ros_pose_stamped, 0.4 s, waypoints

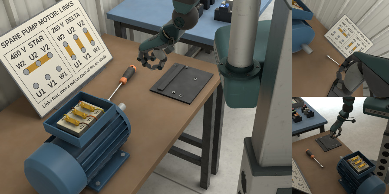R 267 375 167, 1 -1 -100, 50 86 0, 0, tips 18 35 106, 19 55 108, 7 44 65. Base. Camera -720 336 868, 77 5 -64, 1 -100 -6
pose: {position: {x: 0.2669, y: 0.3754, z: 0.1670}, orientation: {x: 0.260, y: 0.966, z: -0.002, w: 0.004}}
gripper: {position: 0.0000}
thumb: {thumb_x: 0.0179, thumb_y: 0.0351, thumb_z: 0.1063}
index: {index_x: 0.0193, index_y: 0.0551, index_z: 0.1078}
middle: {middle_x: 0.0065, middle_y: 0.0441, middle_z: 0.0650}
base: {forward: 0.0000, left: 0.0000, turn_left: 0.000}

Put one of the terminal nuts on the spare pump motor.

pose: {position: {x: 0.1543, y: 0.4743, z: 0.2399}, orientation: {x: 0.079, y: 0.997, z: -0.004, w: 0.025}}
thumb: {thumb_x: 0.0183, thumb_y: 0.0390, thumb_z: 0.1045}
index: {index_x: 0.0198, index_y: 0.0513, index_z: 0.1058}
middle: {middle_x: 0.0065, middle_y: 0.0441, middle_z: 0.0658}
base: {forward: 0.0001, left: 0.0000, turn_left: 0.000}
